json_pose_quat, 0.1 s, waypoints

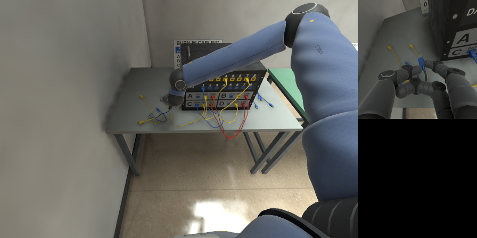R 860 -139 956, 73 -1 -68, -29 -91 -30, 0, tips 0 -1 169, 15 24 179, -15 -24 120. Base. Head -14 46. Camera 135 -24 1572, 67 -16 -73, -24 -97 0
{"arm": {"position": [0.860, -0.139, 0.956], "rotation": [0.081, -0.896, 0.197, -0.389], "gripper": 0.000, "thumb": [0.000, -0.001, 0.169], "index": [0.015, 0.024, 0.179], "middle": [-0.015, -0.024, 0.120]}, "base": [0.000, 0.000, 0.000], "head": [-0.239, 0.806]}

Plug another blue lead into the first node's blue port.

{"arm": {"position": [0.812, -0.210, 0.956], "rotation": [0.032, -0.869, 0.308, -0.386], "thumb": [0.000, 0.015, 0.157], "index": [0.015, 0.002, 0.170], "middle": [-0.015, -0.025, 0.119]}, "head": [-0.238, 0.806]}
